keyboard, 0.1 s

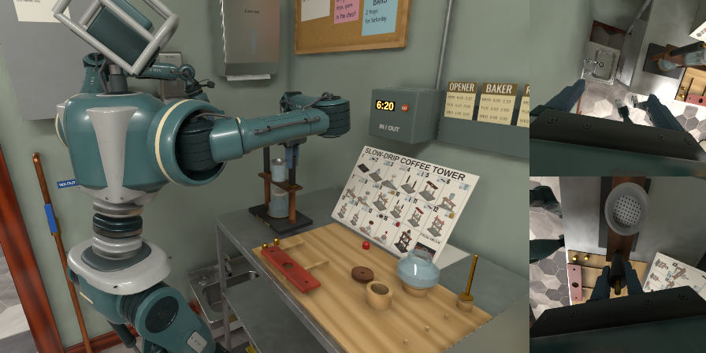R 86 322 1036, -1 100 1, 62 -1 79, 24. L -237 219 1282, 29 95 8, 50 -8 -86, 110. Base. Camera 566, -1 33 94, 100 2 0

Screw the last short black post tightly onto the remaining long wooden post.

R> e13 x11
